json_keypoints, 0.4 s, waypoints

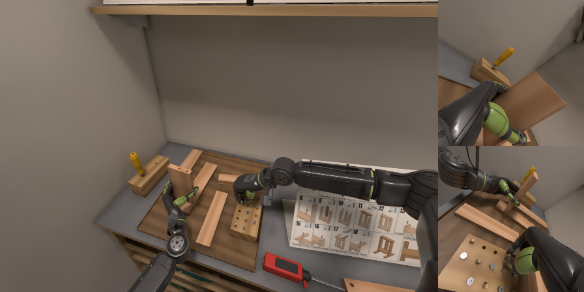R 471 -190 71, 0 0 -100, 65 76 0, 0, tips 15 39 124, 16 56 126, 7 45 62, -10 43 56, -22 42 51. L 571 14 99, 80 -59 0, -59 -80 0, 87, tips 15 5 124, 21 -104 125, 4 -89 126, -12 -93 123, -29 -97 106. Base. Head -13 38. Camera 107 -21 635, 77 -17 -61, -22 -98 0
{"right": {"points": [470.6, -189.9, 190.7, 464.6, -198.0, 70.7, 477.5, -182.7, 70.7], "thumb": [15.3, 38.7, 124.1], "index": [15.9, 56.1, 126.2], "middle": [6.7, 45.1, 62.3], "ring": [-10.1, 43.4, 56.2], "little": [-22.0, 42.1, 50.6]}, "left": {"points": [474.8, 84.8, 98.9, 539.7, -29.3, 99.2, 603.0, 56.4, 99.1], "thumb": [15.4, 4.9, 124.1], "index": [21.3, -104.4, 124.6], "middle": [4.2, -88.9, 125.9], "ring": [-12.5, -93.2, 122.7], "little": [-28.7, -96.6, 106.0]}, "base": [0.0, 0.0, 0.000], "head": [-0.222, 0.659]}

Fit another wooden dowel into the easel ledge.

{"right": {"points": [472.1, -188.2, 216.8, 466.0, -196.4, 96.9, 479.0, -181.2, 96.8], "thumb": [16.8, 51.4, 120.1], "index": [18.2, 42.0, 121.1], "middle": [6.7, 45.1, 62.2], "ring": [-10.2, 43.6, 56.1], "little": [-21.6, 42.1, 50.5]}, "left": {"points": [474.8, 84.9, 99.1, 544.2, -23.2, 99.0, 598.5, 50.2, 98.8], "thumb": [16.3, -47.2, 121.1], "index": [21.0, -74.4, 129.3], "middle": [4.3, -74.3, 123.5], "ring": [-12.1, -84.4, 123.2], "little": [-28.9, -94.3, 106.9]}}
